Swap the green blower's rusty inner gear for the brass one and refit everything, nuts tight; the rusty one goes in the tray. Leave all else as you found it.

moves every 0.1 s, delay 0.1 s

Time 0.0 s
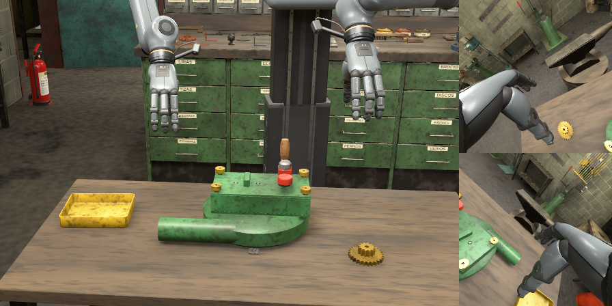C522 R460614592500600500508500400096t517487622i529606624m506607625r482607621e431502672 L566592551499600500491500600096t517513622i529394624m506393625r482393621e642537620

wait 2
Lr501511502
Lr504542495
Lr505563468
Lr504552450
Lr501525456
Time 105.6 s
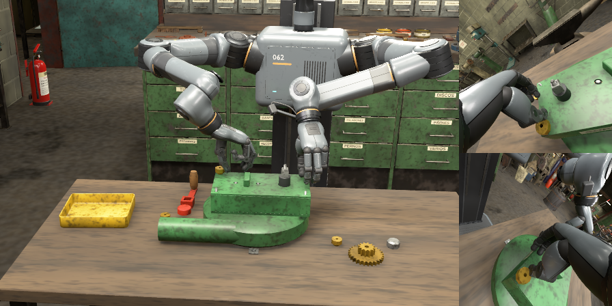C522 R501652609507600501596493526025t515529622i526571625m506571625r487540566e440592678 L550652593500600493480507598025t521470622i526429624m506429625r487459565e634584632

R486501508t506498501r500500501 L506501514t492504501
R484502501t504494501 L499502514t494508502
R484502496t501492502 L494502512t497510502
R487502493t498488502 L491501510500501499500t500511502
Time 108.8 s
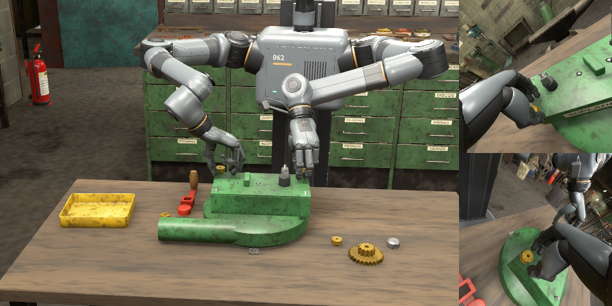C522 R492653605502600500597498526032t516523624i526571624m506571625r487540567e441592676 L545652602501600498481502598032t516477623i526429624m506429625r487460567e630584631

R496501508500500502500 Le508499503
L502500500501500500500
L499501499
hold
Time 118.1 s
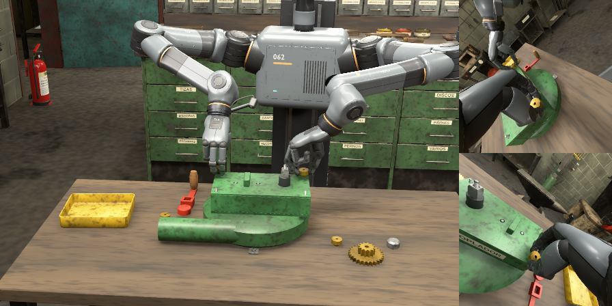C522 R491653607500600501500501400016t518531623i525565624m506564624r487540559e432583697 L548653603502600499600498493017t516468622i525435624m506435624r487459558e647585639

R499499500500463499500t503533485m500482492r500501498e499488513 L500499500500463501500t506467485r500499499
R499500499500465500500 L499500500500465501500e510498508
R499500499500466500500 L499500500500466501500e508515503
R498500499500466500500r500502499 L499500500500466501500e508528500
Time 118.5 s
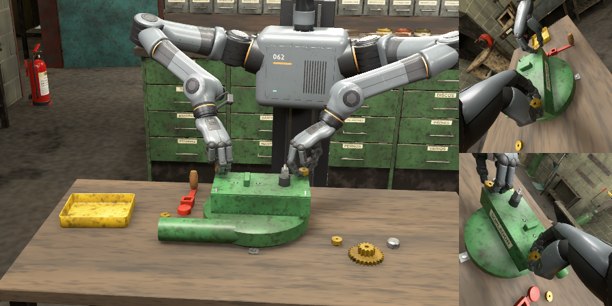C522 R491653607500600500551500414016t518531623i525565624m506564624r487541557e432579700 L548653603501600500589499545017t516468623i525435624m506435624r487458557e652583643

R498500499500465500500e502503490 L499500499500464500500
R499500499501463500500e501516484 L499500499500462500500
R499500499501461500500e501524480 L498500499499461500500
R500500499501457499500 L498500499500457500500
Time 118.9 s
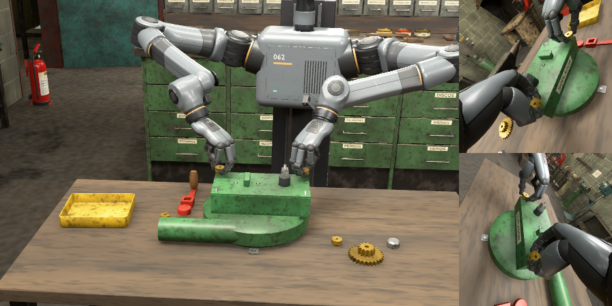C522 R491653607500600500589500454016t518531623i525565624m506564624r486543556e433584694 L547653603500600500552500586017t516468623i525435624m506435624r487458557e649591640

R500500499501451499500 L499500499500452500500
R500499499501448500500 L499500499500448500500e458506478
R501499499501447500500e523514458 L499500499500447499500e452501479
R501499499501447500500 L500499499500447499500e450493483
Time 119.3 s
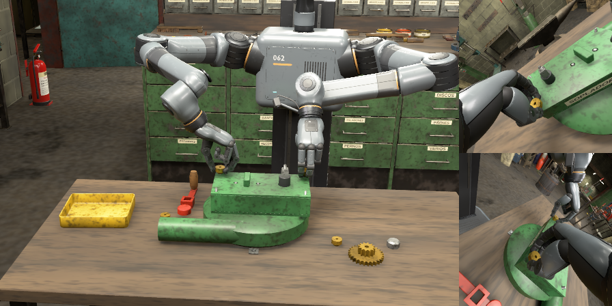C522 R491653607501600500596499528016t517531623i525565624m506564624r486543556e440592678 L547653603499600500479500598017t516468623i525435624m506435624r487458557e633594631

R501500499501448500500e530504461 L500500499500448499500e450476488
R501499500501462501500 L500499500500462499500e463474494
R501497500500483501500 L501496500500484499500e483480499
R501496501 L501496500e495488501
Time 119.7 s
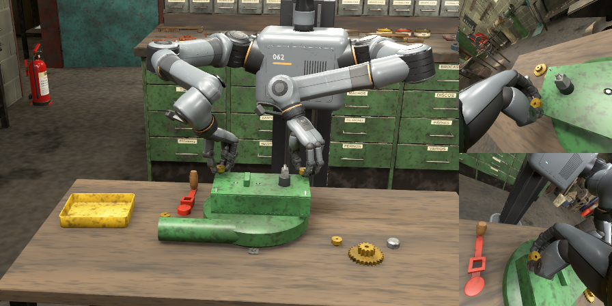C522 R491653606501600500568499573016t517531623i525565624m506564624r486543556e448593667 L547652603500600499432500574017t516468623i525435624m506435624r487458557e619585628

R501493501 L501494500e498488502
R500493500 L500493500e499490502
R500493500t502533485 L500493500
R500495500 L500495500
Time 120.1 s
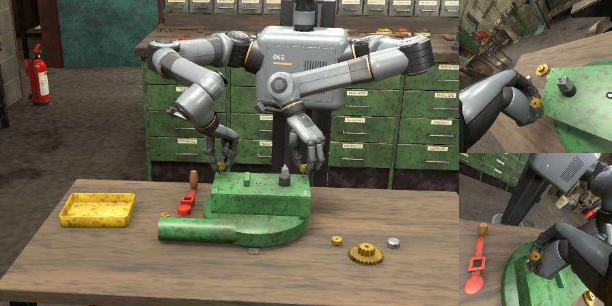C522 R491650606501600500568499573016t517531623i525565624m506564624r486543556e449592667 L547649603500600500432500574017t516468623i525435624m506435624r487458557e618581628

hold
hold
R499492501501502500500 L501490501500502500500e502488503
R496487501501505500500 L502481502500507500500e507477507
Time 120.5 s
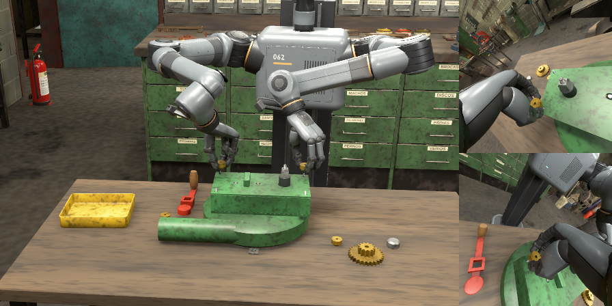C522 R491648606501600501569499572016t516532622i525564624m506564625r486543556e448591668 L547648603500600500433500574017t516468623i525435624m506435624r487458557e619579629

R488491503500516500500 L505484503500522500500e522480510
R481500505499528500500 L508494503500537500500e539496511
R475510505500536500500 L505502497500546500500
R473518505500539500500 L502506491500548500500
